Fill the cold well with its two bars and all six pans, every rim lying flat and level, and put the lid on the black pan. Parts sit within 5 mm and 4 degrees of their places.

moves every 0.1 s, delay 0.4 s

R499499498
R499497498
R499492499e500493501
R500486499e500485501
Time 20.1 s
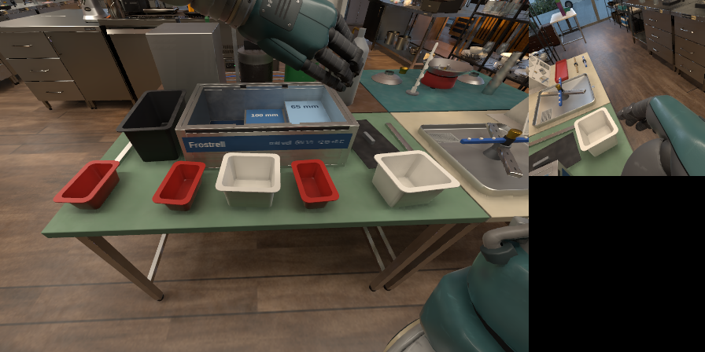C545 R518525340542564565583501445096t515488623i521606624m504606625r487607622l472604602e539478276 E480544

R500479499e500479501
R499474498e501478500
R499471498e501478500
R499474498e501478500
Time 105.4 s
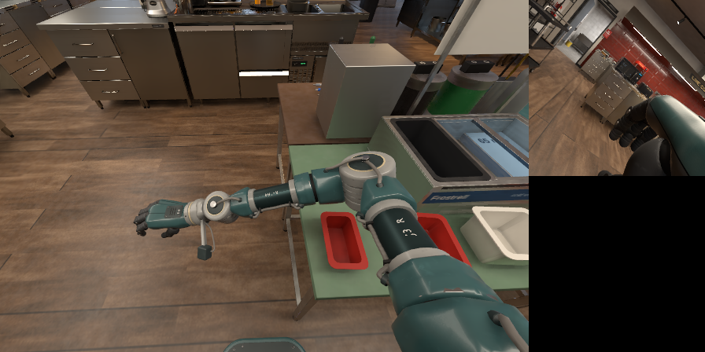C549 R422630311441581502419441496036t515521624i521572626m504572625r487573621l473575609e548580314 E498549

hold
hold
hold
hold
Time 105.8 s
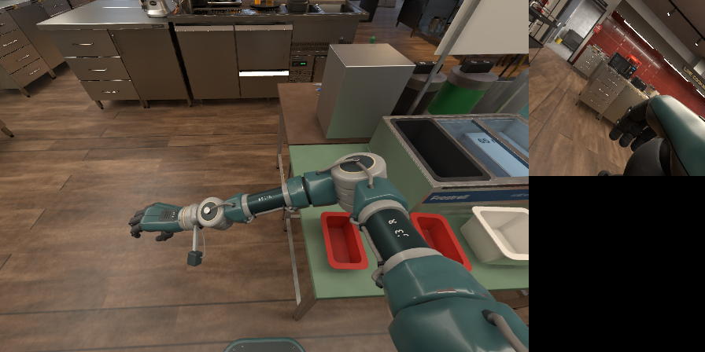C549 R419631310441581501419441502036t515521624i521572626m504572625r487573621l473575609e545580314 E498549

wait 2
R499501500
hold
R500501499e502506496
Re502505494
R500501498e501504492
Re500504492
Re500504491
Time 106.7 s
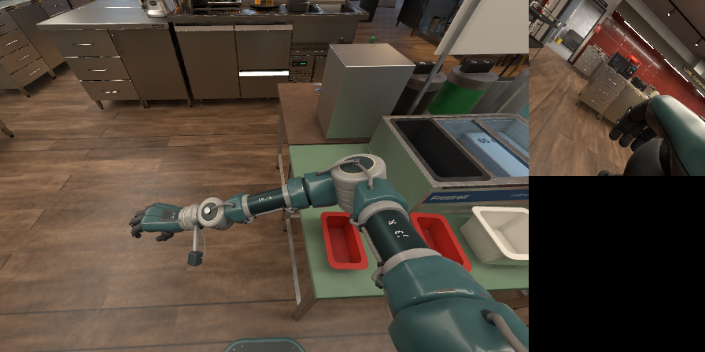C549 R419632310441580501420441502036t515521624i521572626m504572625r487573621l473575609e545581314 E498549

Re501503490
R500501499e500503488
R500501498e500503487
Re500503486
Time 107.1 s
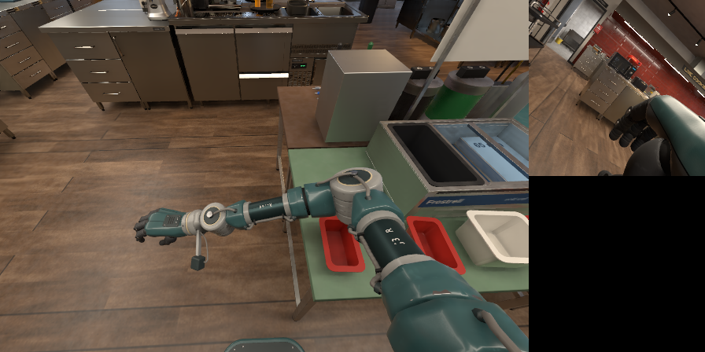C549 R419638310441580502420441502036t515521624i521572626m504572625r487573621l473575609e546589311 E498549

Re499502485
Re499502485
Re499502487
R500500498e499501490
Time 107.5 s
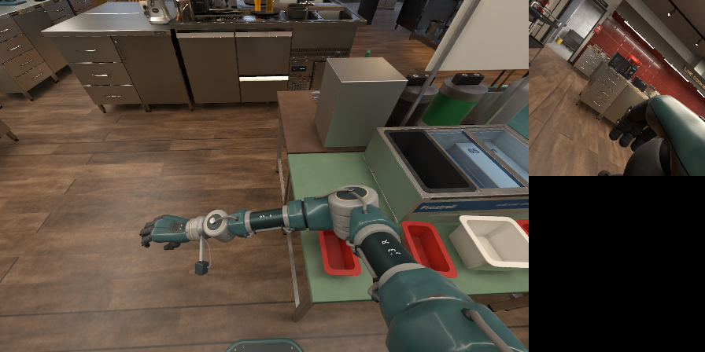C549 R419646310440580502420440502036t515521624i521572626m504572625r487573621l473575609e546598307 E498549

Re499500493
hold
hold
hold
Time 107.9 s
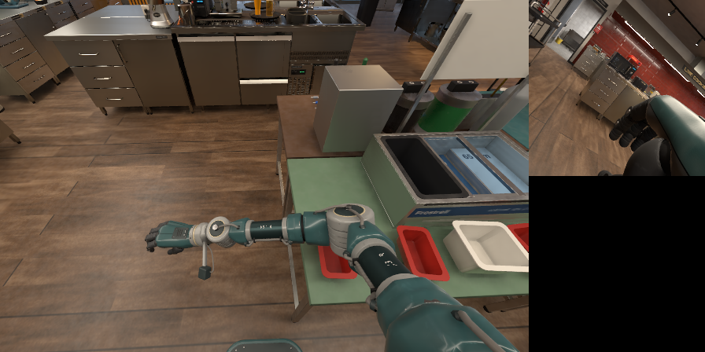C549 R419654310440580502420440502036t515521624i521572626m504572625r487573621l473575609e545606302 E498549

hold
B500496500
B500490500
B500483500
B500477499
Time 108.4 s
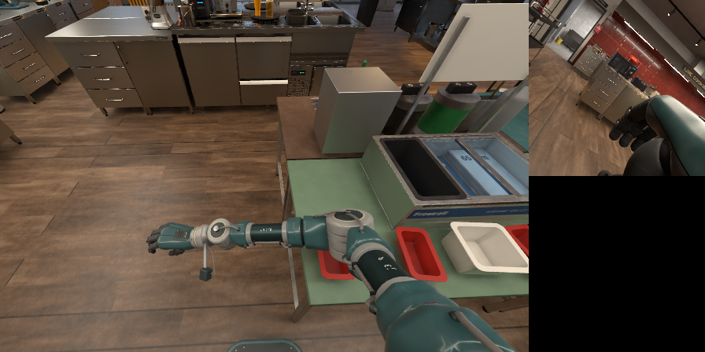C549 R419656310440580502420440502036t515521624i521572626m504572625r487573621l473575609e545608300 E498549

B500472499
B501466499
B501461500
B501456500
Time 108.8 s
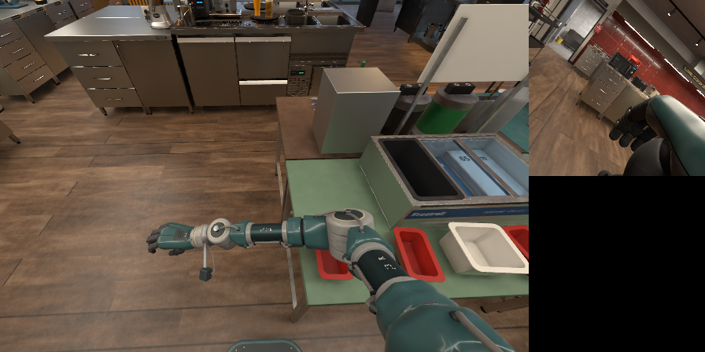C549 R420656310440580502420440502036t515521624i521572626m504572625r487573621l473575609e546608300 E498549

B500452500
B500448499
B501445499
B501442499
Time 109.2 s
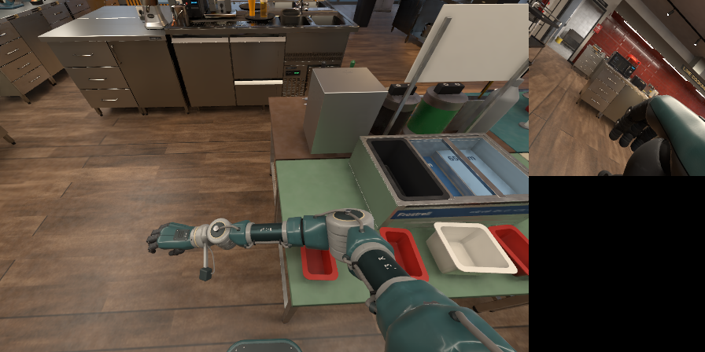C549 R420656310440580502420440502036t515521624i521572626m504572625r487573621l473575609e548608300 E498549

B501439499
B500436499
B501434499
B501433499
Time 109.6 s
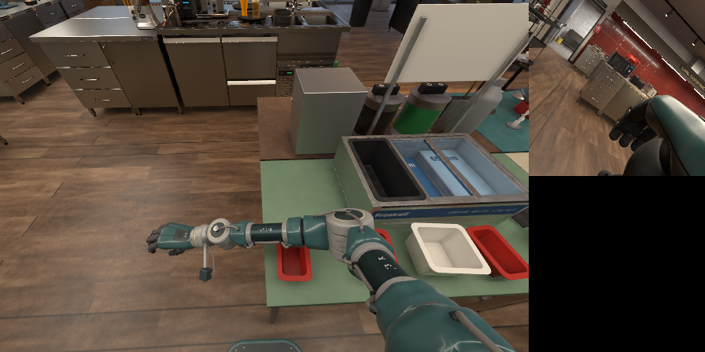C549 R419656310440580502420440502036t515521624i521572626m504572625r487573621l473575609e545608300 E498549

B501433499
B501433499
B501433499
B501434499
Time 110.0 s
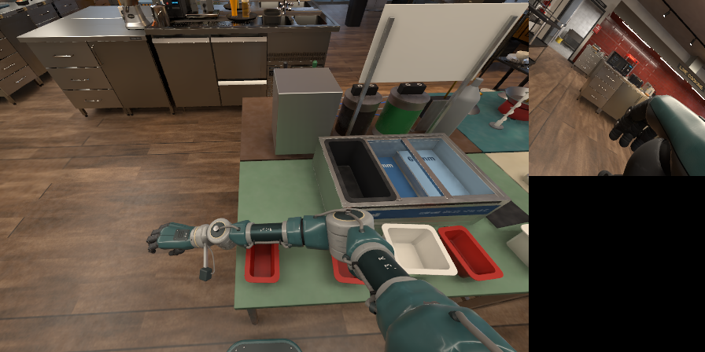C549 R419656310440580502420440502036t515521624i521572626m504572625r487573621l473575609e545608300 E498549

B500436499
B500438500
B501440500
B501443499
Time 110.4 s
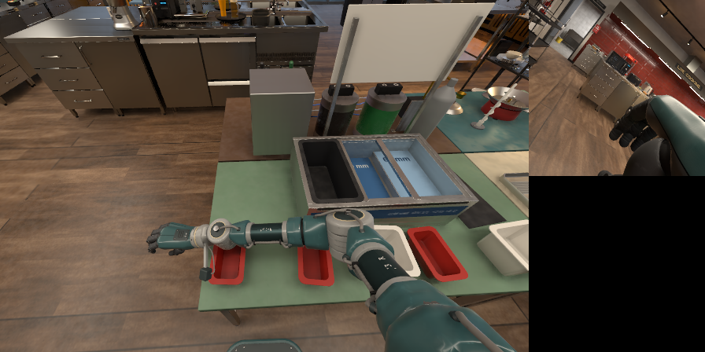C549 R419656310440580502420440502036t515521624i521572626m504572625r487573621l473575609e545608300 E498549

B501447499
B500451499
B501455500
B500460499
